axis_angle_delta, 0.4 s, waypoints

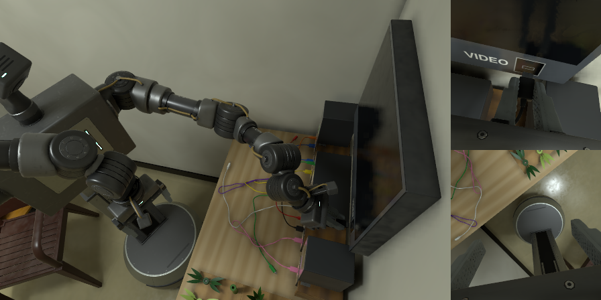R 455 40 468, 0 0 -100, 1 -100 0, 110. L 826 378 340, 69 32 -65, 41 -91 0, 19. Base. Camera 835 32 1084, -47 37 -80, 74 66 -13

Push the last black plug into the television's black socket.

right position: 0.0 0.0 0.0; rotation: 0.32 0.23 -0.92 0.3
left position: 0.7 0.3 0.2; rotation: 0.09 -0.19 -0.98 0.7; gripper: 0.0
base: 0.0 0.0 0.0
